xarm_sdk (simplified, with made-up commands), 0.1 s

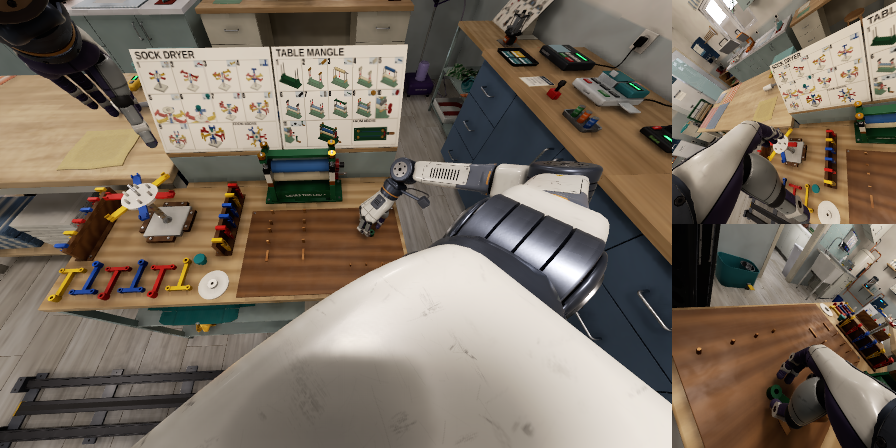R 338 -393 37, -4 0 -100, 11 99 0, 30, tips 15 25 124, 23 70 125, 6 70 125, -10 40 66, -22 39 59. L 563 -5 477, 0 0 -100, -100 0 0, 96, tips 15 12 123, 21 -106 124, 4 -106 125, -13 -107 122, -28 -104 102. Base. Head -39 57. Camera 104 -44 691, 42 -34 -84, -63 -78 0
right.set_servo_cartesian([338.5, -392.8, 36.5, -180.0, -2.2, 173.9])
right.set_gripper_position(265)
right.move_thumb(15.4, 25.0, 123.8)
right.move_index(23.3, 69.5, 125.0)
right.move_middle(5.9, 70.2, 124.9)
right.move_ring(-9.8, 40.2, 65.5)
right.move_little(-21.6, 39.0, 59.1)
left.set_servo_cartesian([562.9, -5.3, 477.3, 180.0, 0.0, -90.0])
left.set_gripper_position(850)
left.move_thumb(15.1, 12.0, 123.1)
left.move_index(21.1, -105.7, 124.2)
left.move_middle(4.0, -106.2, 125.3)
left.move_ring(-12.5, -106.9, 121.6)
left.move_little(-28.1, -104.4, 102.2)
base.move(0.0, 0.0, 0.0)
head.move(-38.8, 57.3)

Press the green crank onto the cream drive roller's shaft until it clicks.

right.set_servo_cartesian([338.6, -393.1, 19.3, -179.9, -2.1, 173.9])
right.set_gripper_position(288)
right.move_thumb(15.4, 22.4, 124.0)
right.move_index(24.2, 70.1, 125.4)
right.move_middle(6.0, 69.8, 124.8)
right.move_ring(-9.8, 40.2, 66.0)
right.move_little(-21.3, 39.0, 58.8)
left.set_servo_cartesian([563.0, -5.4, 477.3, 180.0, 0.0, -90.0])
head.move(-38.8, 57.2)
